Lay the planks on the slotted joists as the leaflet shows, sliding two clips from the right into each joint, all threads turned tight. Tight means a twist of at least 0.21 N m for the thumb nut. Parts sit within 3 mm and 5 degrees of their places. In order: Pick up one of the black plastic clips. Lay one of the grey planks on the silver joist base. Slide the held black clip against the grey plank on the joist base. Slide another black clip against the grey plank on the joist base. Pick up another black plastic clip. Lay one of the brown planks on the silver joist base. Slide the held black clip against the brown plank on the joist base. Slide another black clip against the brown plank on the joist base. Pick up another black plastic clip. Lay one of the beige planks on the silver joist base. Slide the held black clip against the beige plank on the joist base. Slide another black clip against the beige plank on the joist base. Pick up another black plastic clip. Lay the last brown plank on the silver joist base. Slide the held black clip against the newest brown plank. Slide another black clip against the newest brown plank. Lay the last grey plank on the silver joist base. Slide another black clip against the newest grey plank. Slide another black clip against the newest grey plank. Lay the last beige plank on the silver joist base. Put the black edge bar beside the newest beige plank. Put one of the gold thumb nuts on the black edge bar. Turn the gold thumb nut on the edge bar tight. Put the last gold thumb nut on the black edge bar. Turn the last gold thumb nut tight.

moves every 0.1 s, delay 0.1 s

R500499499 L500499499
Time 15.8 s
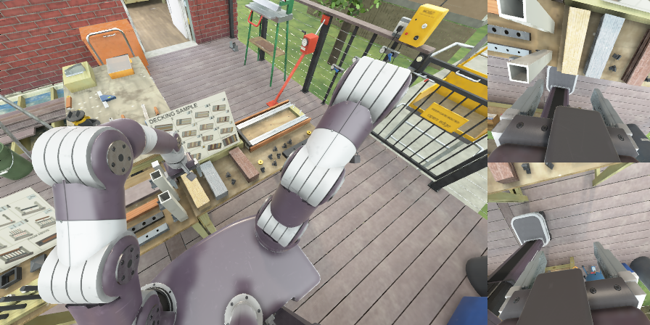C556 R579656350499600499585501552094e548548313 L441664335500600500585500552094e441556287 E468556

B500498500
B500493500
B499487500
R501500499 B499479500
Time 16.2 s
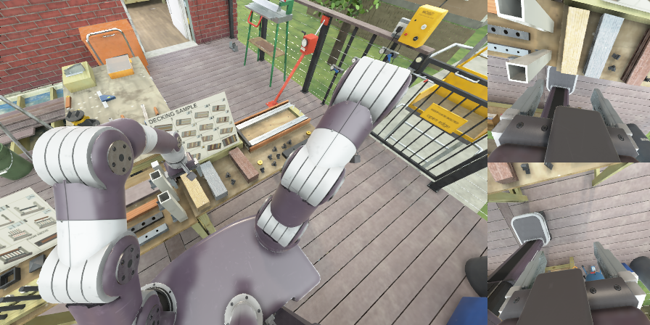C556 R580655351500600499585501552094e550548314 L442664335500600500585500552094e443556287 E468556

B499472500
B499466500
B498460500
B498454500
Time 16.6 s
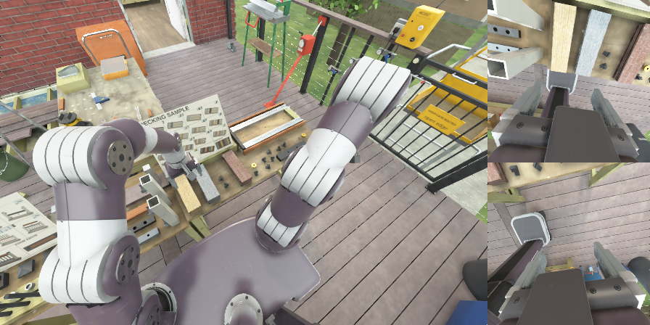C556 R579655350500600499585501552094e549548314 L441664335500600500585500552094e442556287 E468556

B498449500
B498445500
B498441501
B498437501
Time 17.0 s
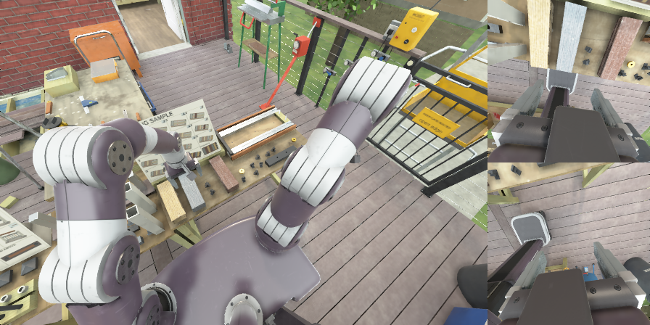C556 R579655350499600499585501552094e549548314 L441664335500600500585500552094e442556287 E468556

B497435500
B497433500
B497432500
L499499498 B498431500
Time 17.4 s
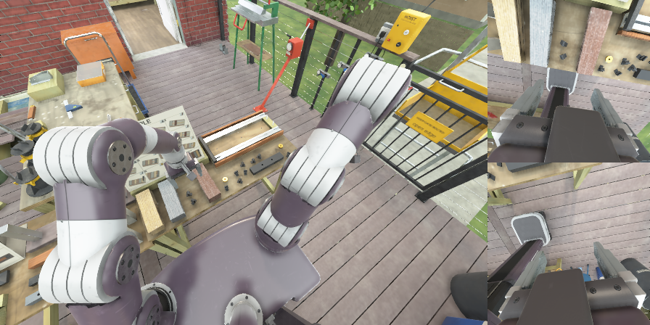C556 R579656350499600499585501552094e548548314 L441664335500600500585500552094e441556287 E468556

B497431500
B497432500
B497434500
B498437500
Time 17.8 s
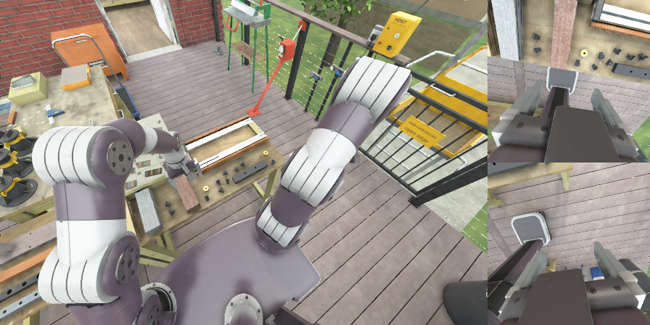C556 R579656350499600499585501552094e548548313 L441664335500600499585501552094e441556286 E468556

B498440501
B498444501
B498449500
B498454500
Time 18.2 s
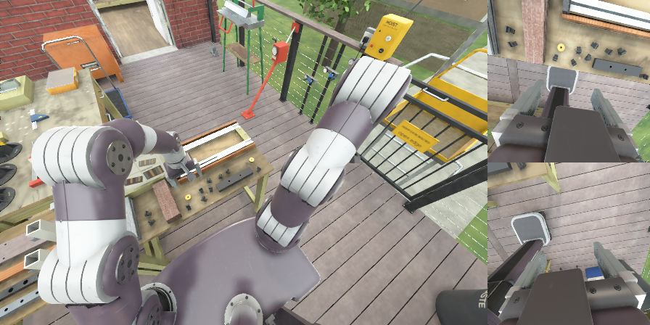C556 R578656350499600499585501552094e547547313 L440664335500600499585501552094e440556286 E468556

B498459500
B499464500
B499471500
B499478500
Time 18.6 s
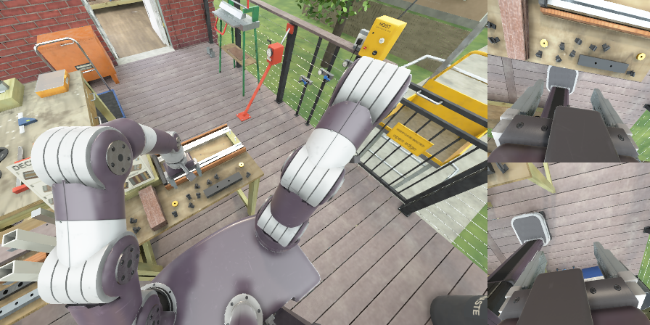C556 R578656350499600499585501552094e547547313 L440664335500600499585501552094e440556286 E468556

B499485500
B500491500
hold
hold
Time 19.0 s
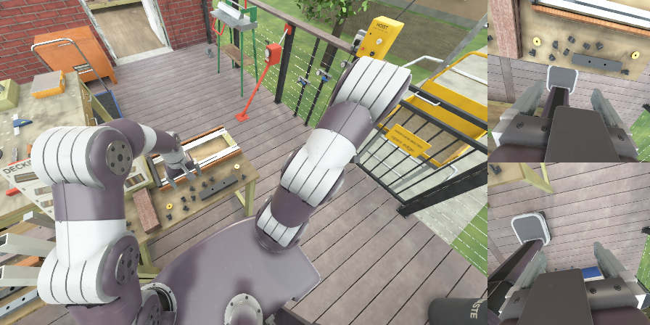C556 R578655350499600499585501552094e547547313 L440664335500600500585500552094e440556286 E468556

hold
hold
hold
E502500
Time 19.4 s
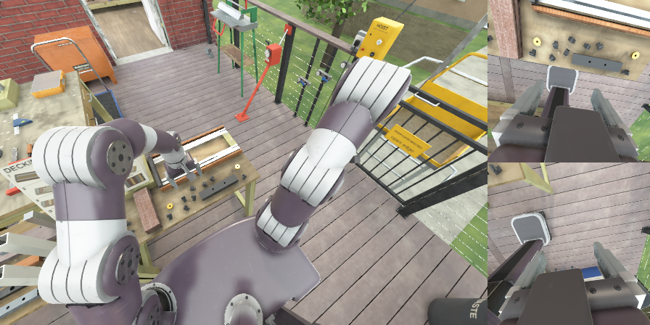C556 R579656350499600499585501552094e548548314 L441664335500600500585500552094e441556287 E468556

E519499
E548498
E581497
E602497
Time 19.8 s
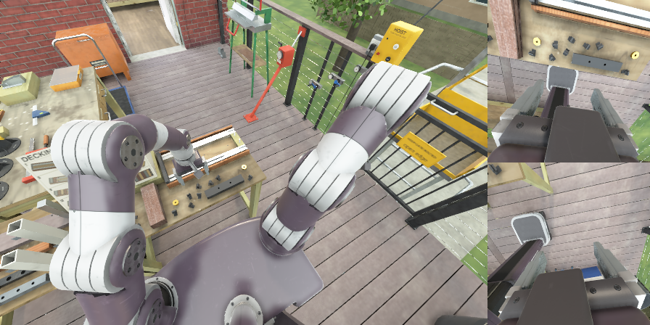C556 R595656337499600499592501539094e560548305 L457664342500600500592500539094e450556294 E477556

E604497
E584497
hold
hold
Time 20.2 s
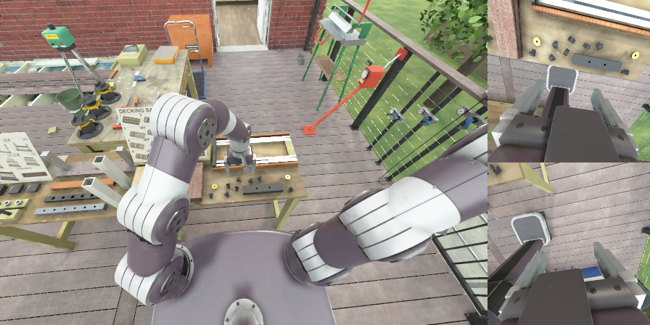C555 R627656293499600500600501503094e582548277 L500664350500600500600500503094e476557308 E498555

hold
hold
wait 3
R499498499 L499498499
R499493499e501494500 L499493499e500494500
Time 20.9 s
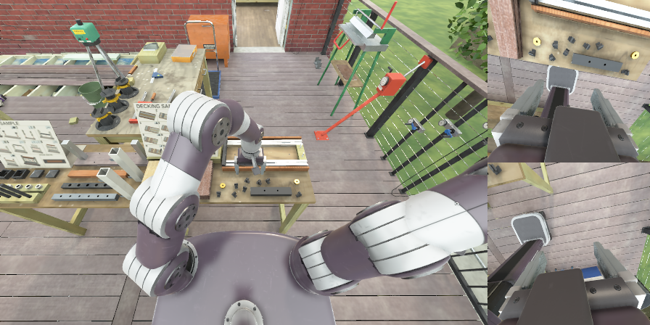C555 R629656289499600500600501500094e584548274 L504664349500600500600500500094e478556308 E500555

R499487499e501488500 L499487499e500488500
R499485499e501486500 L499485499e501486501
R498490499e501492500 L498491499e501491501
hold
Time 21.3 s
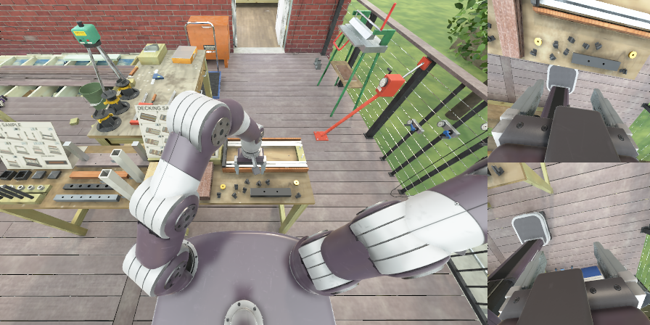C555 R629656290499600500600501500094e584548274 L504664349500600500600500500094e478556308 E500555

hold
R488503503500500500460 L489503500
R476507507500500500460 L476506501
R462511512500501500460 L461510502
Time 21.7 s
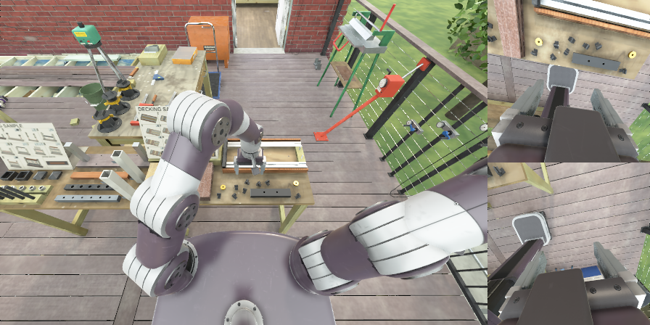C555 R627657290499600500600501500092e583548275 L502665350499600500600501500094e478557309 E500555

R453513515500501500474 L451513503
R448515517501501500500 L446515504
R448515517501501500500 L446515504
R448516517 L446515504
